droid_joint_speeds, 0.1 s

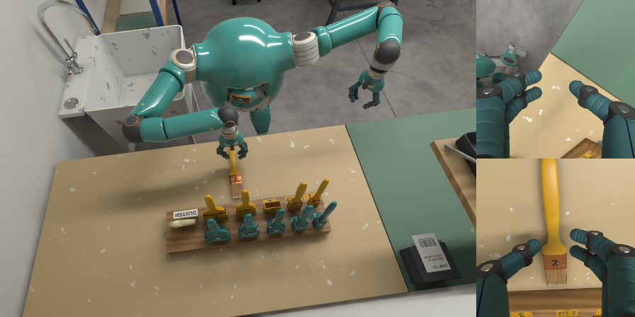R joints 106 58 -68 129 92 -91 5, 382 -89 75, 6 1 -100, 0 100 1, 35, tips 0 -27 145, 12 26 147, -12 25 147. L joints 131 132 -88 133 112 -102 -119, 278 425 177, -1 0 -100, 85 52 -1, 33, tips 0 26 145, 12 -25 147, -12 -25 147. Torso joints 398. Base. Camera 906 -91 1010, -48 2 -88, 12 99 -5

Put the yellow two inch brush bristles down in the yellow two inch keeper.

[-0.12, 0.01, -0.06, 0.04, -0.15, 0.06, 0.00, 0.73, 0.000, 0.000, 0.000, 0.000, 0.000, 0.000, 0.000, 0.000, 0.000, 0.00, 0.00, 0.00, 0.00, 0.00, 0.00, 0.00, 0.74, 0.000, 0.000, 0.000, 0.000, 0.000, 0.000, 0.000, 0.000, 0.000, 0.000, 0.000, 0.000, 0.00]
